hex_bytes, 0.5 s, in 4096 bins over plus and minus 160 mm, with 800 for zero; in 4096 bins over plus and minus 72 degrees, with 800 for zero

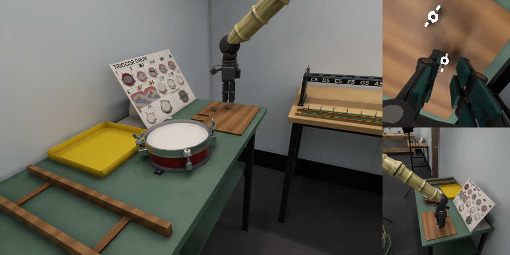R 154 359 1033, 0 100 0, 29 0 96, 24. Base. Camera 417, -3 44 90, 100 6 0

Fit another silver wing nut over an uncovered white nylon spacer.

80D7E495B8018007F2C83800800800
